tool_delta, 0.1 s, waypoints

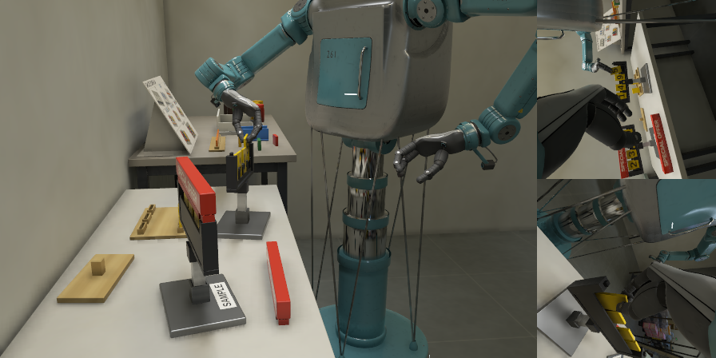R -64 232 1292, -2 85 -53, 100 -3 -9, 1, tips 15 39 124, 20 55 125, 4 56 126. L 316 272 1036, -64 58 -51, 71 17 -68, 33, tips 15 -23 124, 21 -71 125, 4 -71 125. Base. Camera 1216, 0 26 97, 100 1 0

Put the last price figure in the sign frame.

R506501510500500500499t501513496i500494498m500496498 L500500500500500500499t500500500i500500500m500500500 B500500500
